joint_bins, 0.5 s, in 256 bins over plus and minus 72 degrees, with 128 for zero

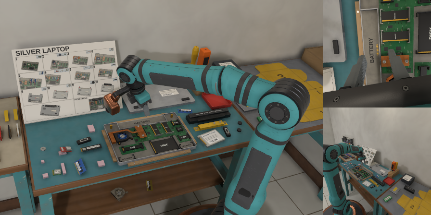R joints -26 -7 114 -17 81 -61, 524 155 101, 1 -32 -95, -100 -3 0, 41. Camera -431 732 994, 65 -45 -62, -50 -86 11

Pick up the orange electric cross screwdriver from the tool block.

146 128 111 135 144 136 145
